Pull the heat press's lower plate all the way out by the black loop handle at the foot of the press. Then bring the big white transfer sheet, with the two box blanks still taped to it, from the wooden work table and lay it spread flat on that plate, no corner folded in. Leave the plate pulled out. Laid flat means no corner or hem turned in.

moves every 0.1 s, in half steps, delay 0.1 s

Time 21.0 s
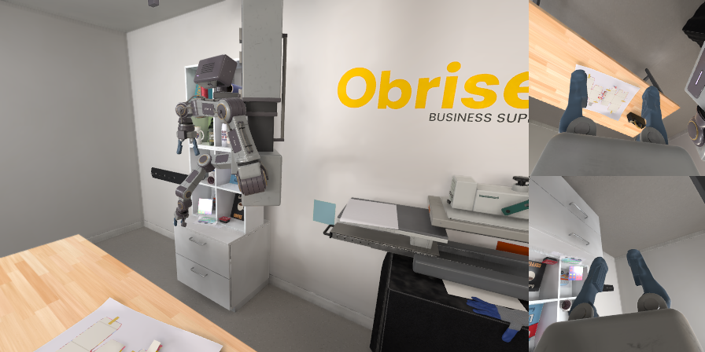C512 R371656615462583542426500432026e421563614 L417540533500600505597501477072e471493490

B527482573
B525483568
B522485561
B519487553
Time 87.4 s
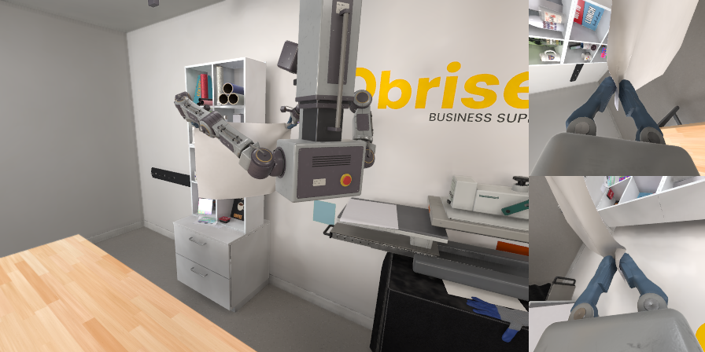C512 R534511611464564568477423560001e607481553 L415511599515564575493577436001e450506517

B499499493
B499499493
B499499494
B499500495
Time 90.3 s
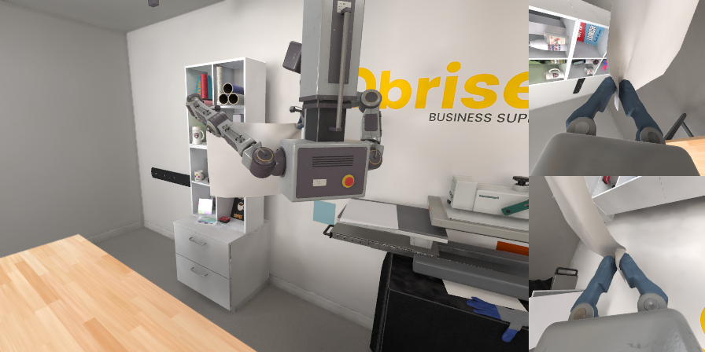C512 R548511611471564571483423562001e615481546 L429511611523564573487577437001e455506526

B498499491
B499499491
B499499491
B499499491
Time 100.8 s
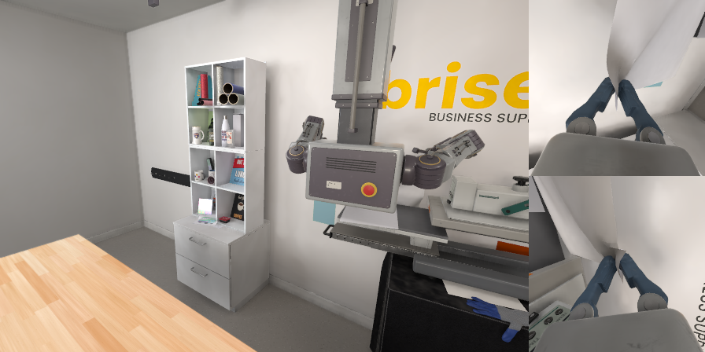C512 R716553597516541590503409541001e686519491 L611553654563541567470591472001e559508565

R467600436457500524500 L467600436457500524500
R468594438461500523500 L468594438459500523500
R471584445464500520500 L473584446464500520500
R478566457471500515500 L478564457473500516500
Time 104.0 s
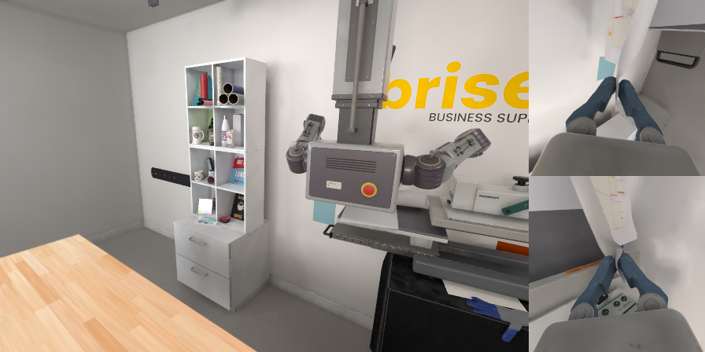C512 R708576582506570571519430568001e688518487 L603576639552571548455570445001e560506564

hold
hold
hold
hold
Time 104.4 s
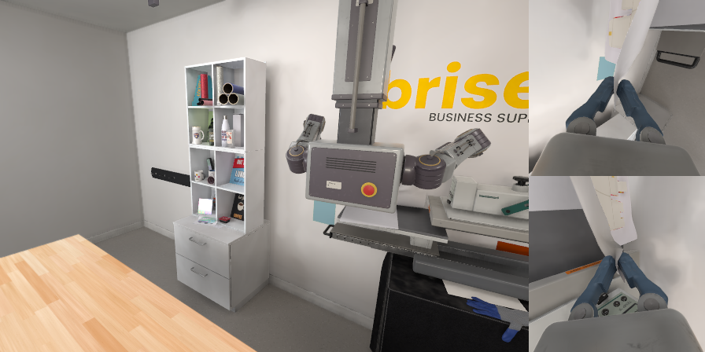C512 R708576582506570571519430568001e688518487 L603576639552571548455570445001e560506564

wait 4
R496510493 L496510493
R490522483502498499500 L490522483502500499500
R482542466505498497500 L480542466505500497500
R473558452507498496500 L473558452507500496500e510498492
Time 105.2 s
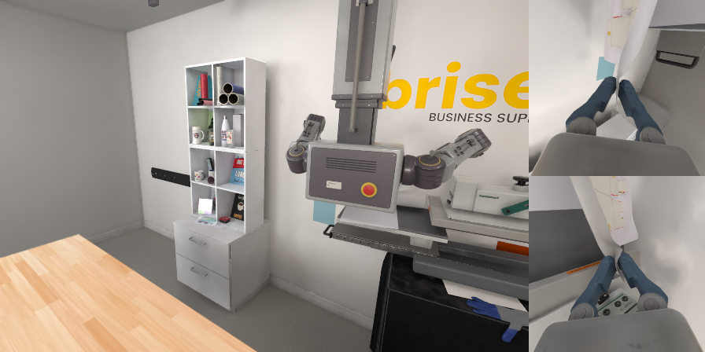C512 R708577581506570571519429568001e689518487 L603577639552571548455570445001e560506563

R466572438509500496500 L466572440507500496500e511504497
R462580430509500496500 L461582432510500494500
R461586428512500495500 L462586430510500494500
R461588432512500493500 L462588430512500493500
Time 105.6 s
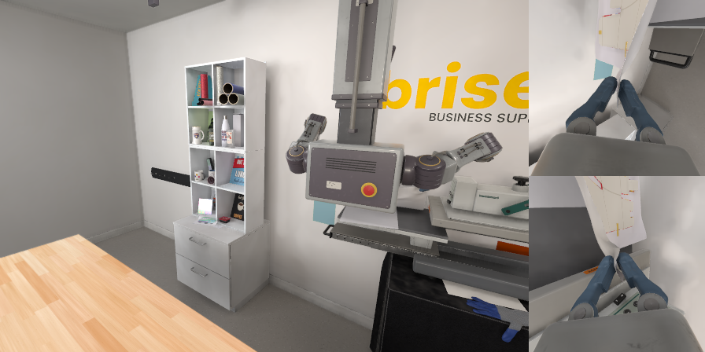C512 R703588573507567574517426565001e693522479 L598588630554567551457574448001e561506563

R464588437517500492500e524560453 L465586435515500491500
R467586442519500490500 L467586442519500490500
R471586445521500489500 L470586447522500487500
R474584448524500487500 L474584450524500486500
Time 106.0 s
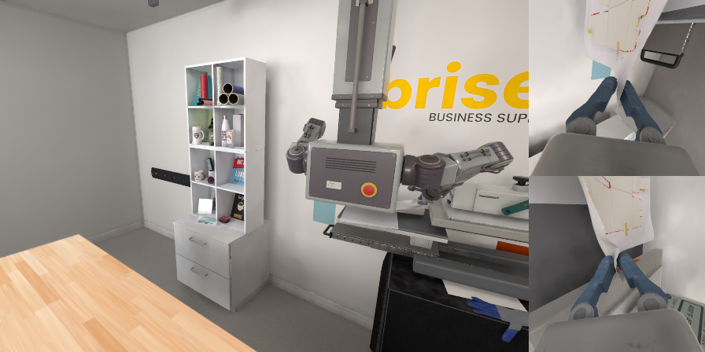C512 R697601563510560579513420559001e697530472 L593601620557561555460579454001e561512566

R477580451526500486500 L473580452526500486500e497616536
R480576449526500486500 L474576454526498486500e504622524
R485566447526502488500 L478566455524498487500e506626516
R490556444524502487500e493572494 L483556452522500487500e509626506
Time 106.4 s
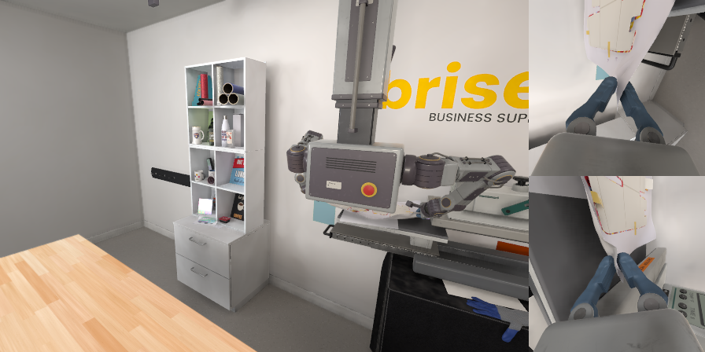C512 R693614555514549586507413548001e698542470 L589614612561548563466588466001e561528572

R489564423517504492500e493568486 L485546445517502490500e506612500
R493506488498500501500 L494502492498500501500e502494500 B500500500
Le496452501
hold
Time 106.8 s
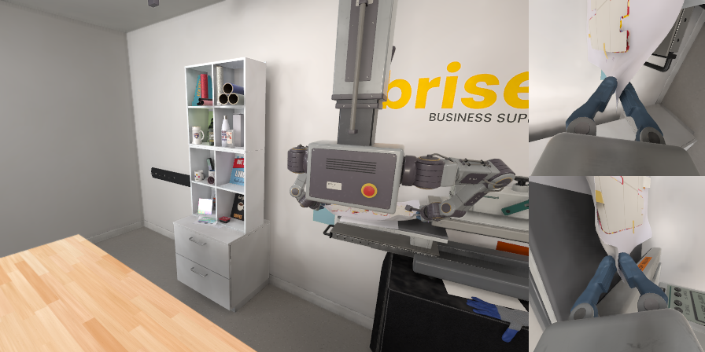C512 R693615554516547587500412548001e698543469 L587622606563539567470592474001e561544573

hold
hold
hold
hold
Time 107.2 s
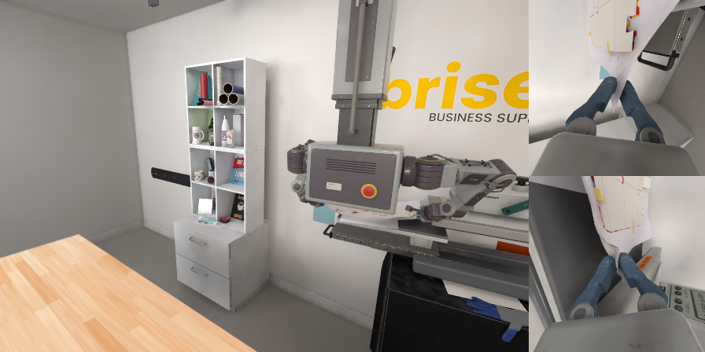C512 R693615553516546587501411546001e698543468 L587618609562543566469590471001e561537573

hold
R498502500504500501500
hold
hold
hold
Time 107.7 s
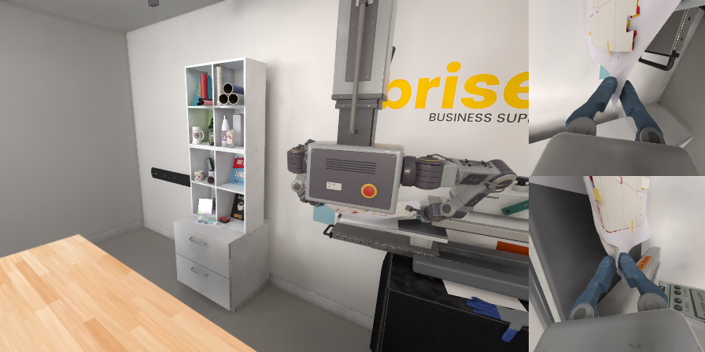C512 R693614553516545588501411545001e698544468 L587618609562543566469590471001e561537573

hold
hold
hold
hold
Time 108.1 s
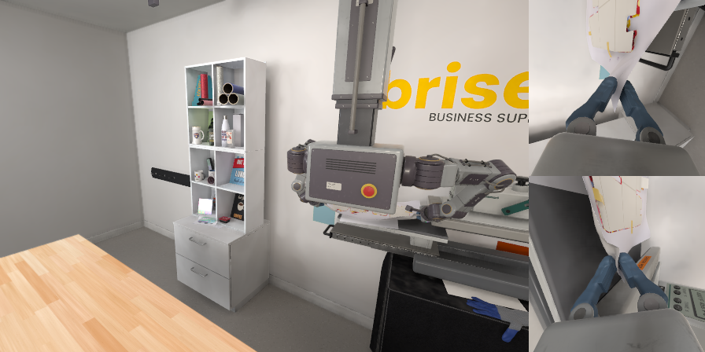C512 R693614553516545588501411545001e698544468 L587618609562543566469590471001e561537573

hold
hold
hold
hold
hold
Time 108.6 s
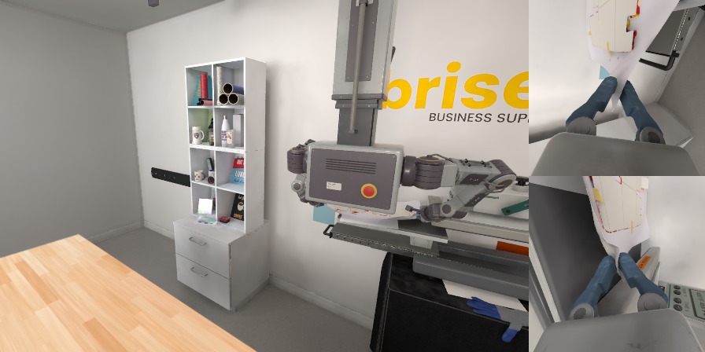C512 R693614553516545588501411545001e698544468 L587618609562543566469590471001e561537573

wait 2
R492504498503502503500 L492494500
R485504494505502505500 L485488500
R475504485508504508500 L477482500498502501500
R467506477510506509500 L471480499
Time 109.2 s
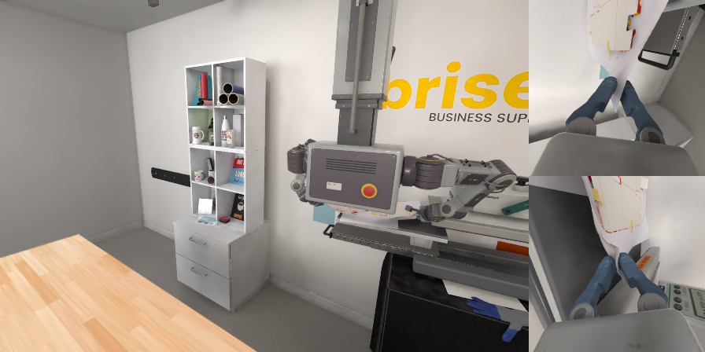C512 R692614553516544588502411545001e698544468 L586617609562543565469590470001e561536573

R464510464511508505500 L473486491502504500500
R468512457514508502500 L480496481505506497500e477526511
R480516449513508497500 L492510473507506496500e472544513
R488524450511506497500 L500522469510506494500e461556515
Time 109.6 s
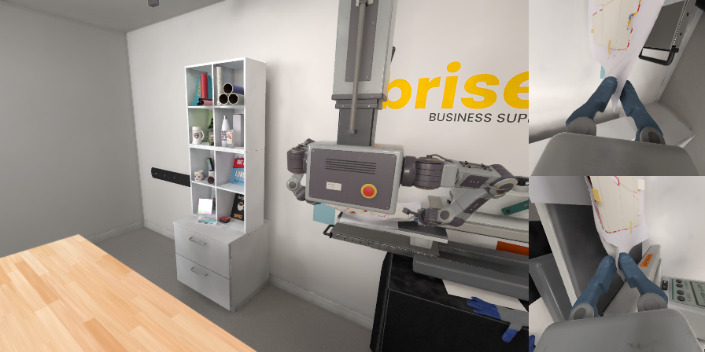C512 R687616547518540590505408540001e698547467 L583615608564543564468590472001e559536574

R500534452512504495500 L508534467510504494500e454566511
R513538458510502494500 L515540467510502494500e444568510
R524538461509500496500 L522538460508500494500e440566508
R534532463507498498500 L528530455507498496500e441560504
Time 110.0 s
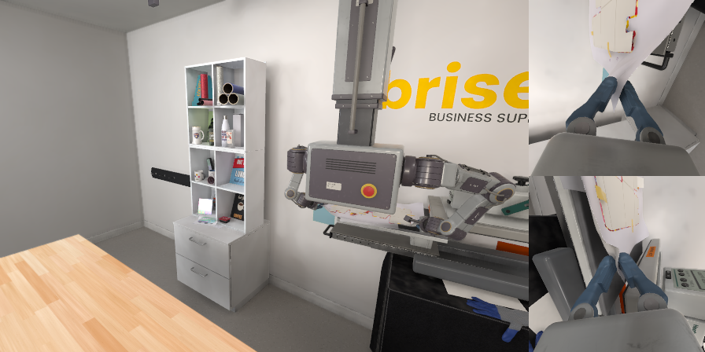C512 R687621540521535591504406535001e697554465 L584621602566538565470593477001e552545576

R544522464505496497500 L534518449505496497500e444554500
R550514465502494499500 L539510444502494499500e443554496
R554510466502494499500 L540506440502494499500e438562491
R558508467500494498500 L542504439500494498500e437572482
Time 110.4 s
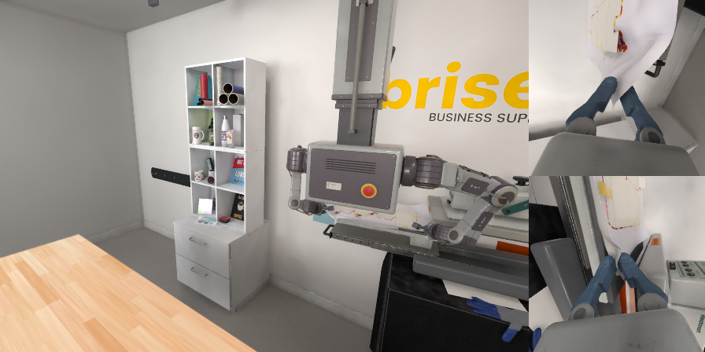C512 R693625534519532593502405532001e697557463 L589624594565535568472593478001e543554576

R558506467500492498500 L542504439502494499500e437584472
R558506467500492498500 L540502440502494499500e440594460
R560506466500494498500 L541504438502494499500e447602447
R561506462500494498500 L541504438502492500500e457604435
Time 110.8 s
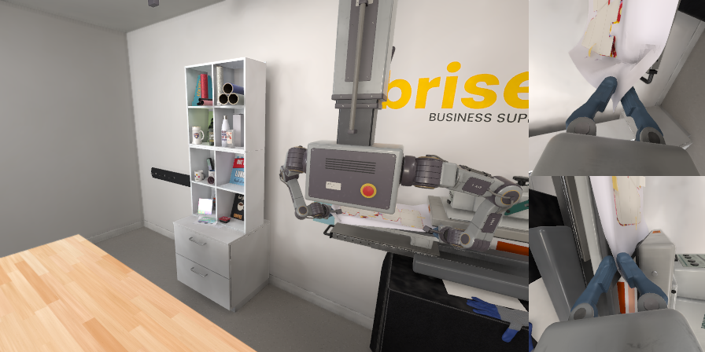C512 R702626530515531594500405532001e697555459 L596624584562534570474594478001e534567573

R547506471500494500500 L532504448e467592436
R536504478 L524504461502494500500e477572443
R524502486500498500500 L515504475e485546461
L508502485
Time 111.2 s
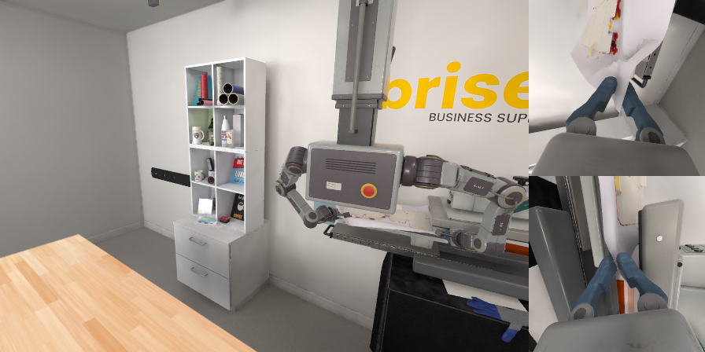C512 R710626525512531594499405531001e697556456 L601625577560534573474594477001e528581564

hold
hold
hold
hold
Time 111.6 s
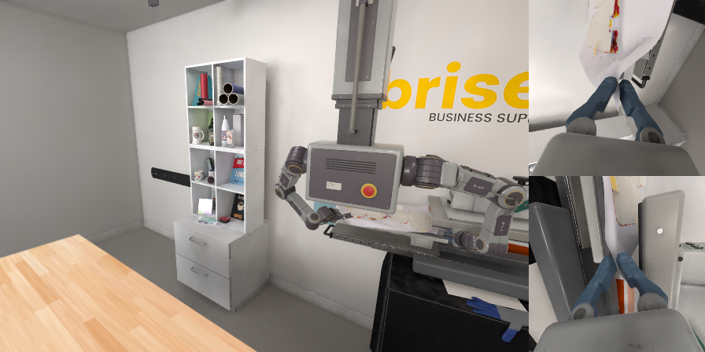C512 R711626524512531594499405531001e697556456 L601625576559533573475594478001e527584561

hold
R500500500500498500517 L500500500500500500517
hold
hold
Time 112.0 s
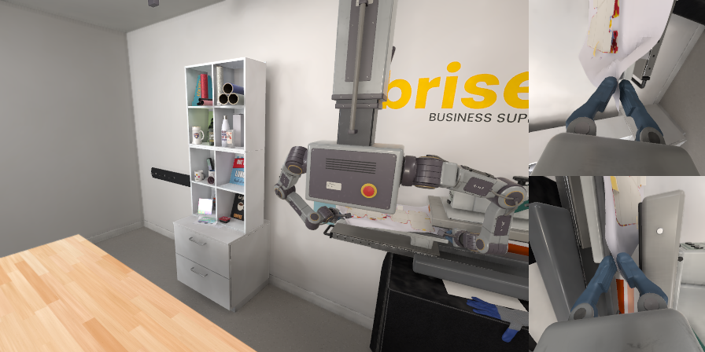C512 R711626524512531594499405531001e697556456 L601625575559533573475594478001e527584561

hold
hold
hold
hold
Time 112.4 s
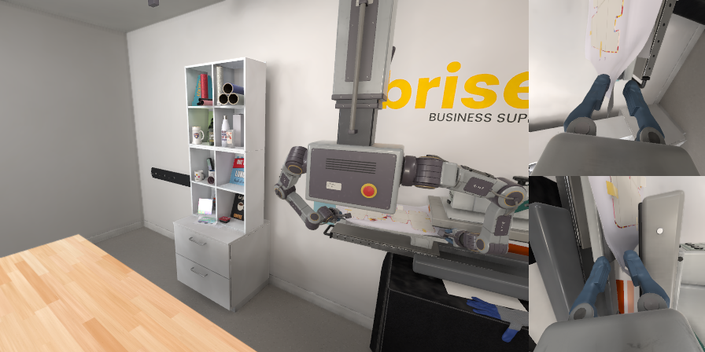C512 R711626524512531594498405531018e697556456 L601625575559533573475594478018e527584561

R500502498 L498500500
R503502495 L494502499e489502495
R510504486 L484504500e473502491
R517506475 L469504500e456502487
R523508465 L458506502e444500484
R529508458500502500504 L450506502500500500504e438498482
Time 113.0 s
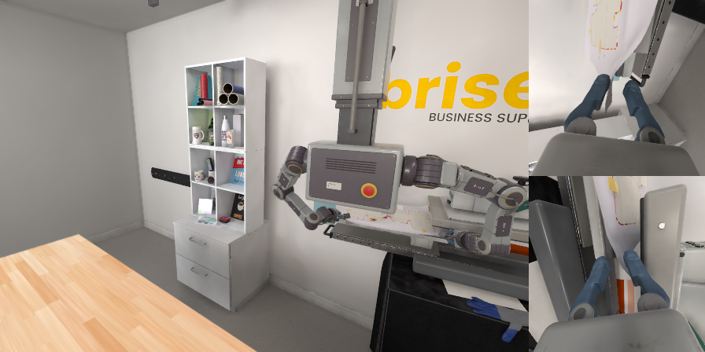C512 R712627523512531594498405531018e697556455 L599625576559533573475594477018e524585560

R535506453 L443504506e432492483
R542504449500500500513 L434502508500500500513e426484483
R552500443500500500500 L424500514e416472481
R561498439500500500509 L415496518500500500518e412460482
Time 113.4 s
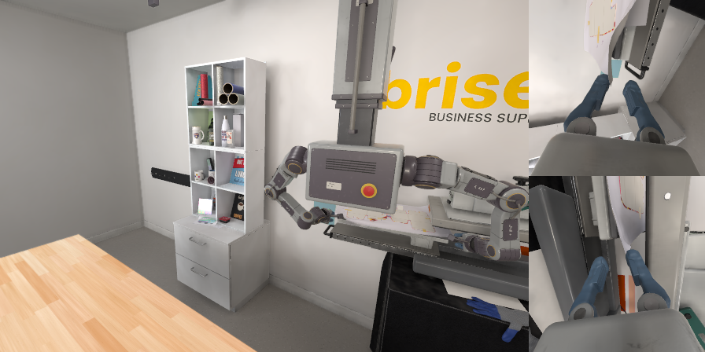C512 R717628516512531594499405531027e696558453 L591626576559534573475594477018e514584557

R558496442e488524474 L421494519e423456487
R549496453e488524472 L432494518
R535498468 L455496513
hold
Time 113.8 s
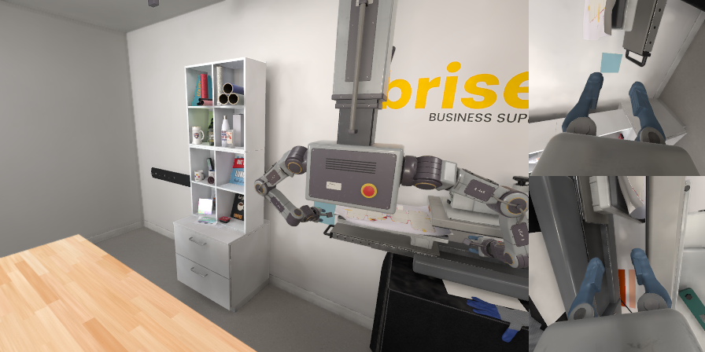C512 R726628507511531594499405531036e694562449 L579625579559534573474594477036e502578555

L491498504
hold
hold
hold
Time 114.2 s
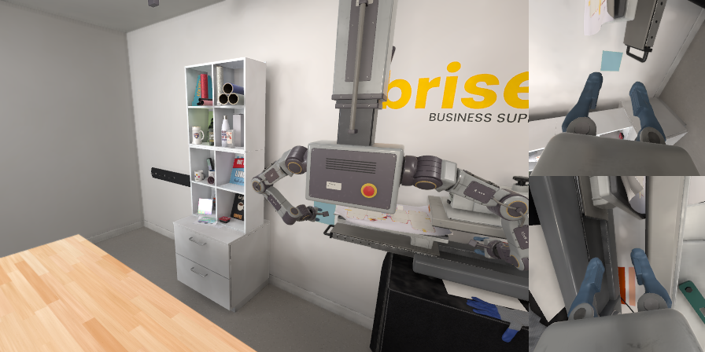C512 R728627504512531594499405531036e694563447 L576625580559534573475594477036e499576554

hold
hold
hold
hold
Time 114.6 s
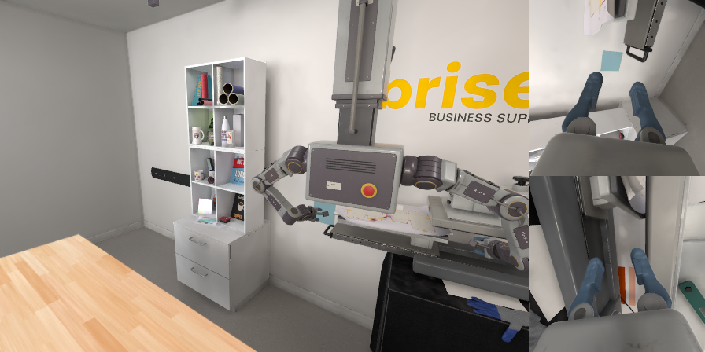C512 R728627504512531594499405531036e694563447 L575625580559534573475594477036e499576554

hold
hold
hold
hold
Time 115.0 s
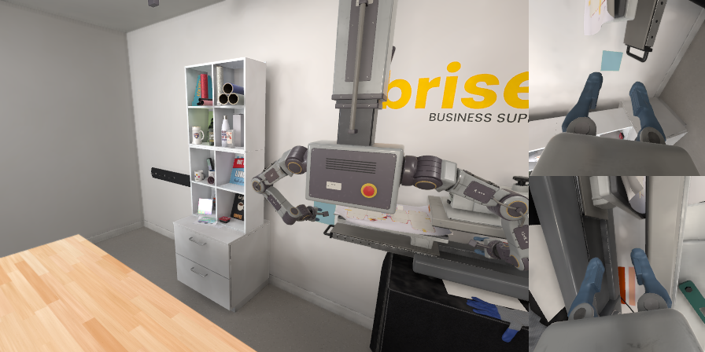C512 R728627504512531594499405531036e694563447 L575625580559534573475594477036e499576554

done
